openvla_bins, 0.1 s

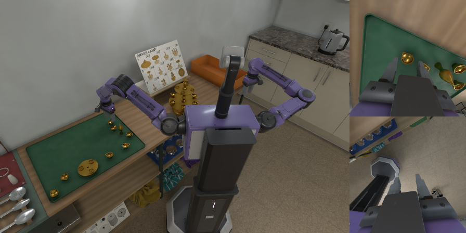R 496 -167 1420, -4 75 66, 88 -29 38, 42. L -444 10 1413, -3 75 66, 82 40 -41, 53. Base. Camera 1832, 4 -74 -67

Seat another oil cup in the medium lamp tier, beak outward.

128 128 128 128 128 128 114 128 132 132 130 127 127 144 128 128 128
